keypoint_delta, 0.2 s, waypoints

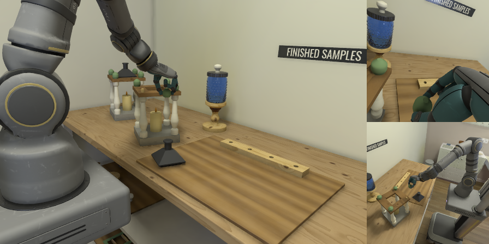R -50 170 854, 0 90 43, 100 -1 2, 13, tips 13 22 104, 13 56 105, 6 38 53. Base. Camera 1199, 1 30 95, 100 -2 0

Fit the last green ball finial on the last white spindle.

R429469544497500494471501500t501509498i501491497m500500500 B500500500
